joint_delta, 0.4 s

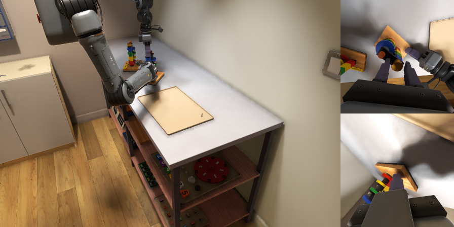R joints 10 13 -50 93 -24 -36 141, 408 116 41, 36 66 -66, -73 -25 -64, 0. L joints 97 36 -115 114 -69 -3 -31, 414 171 183, 0 0 -100, -29 -96 0, 39. Torso joints 729. Base. Camera -45 -1137 686, 34 75 -57, 90 -43 -3

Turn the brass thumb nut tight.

R501498498490502503497501 L470510538498471484933500 T501 B500500500
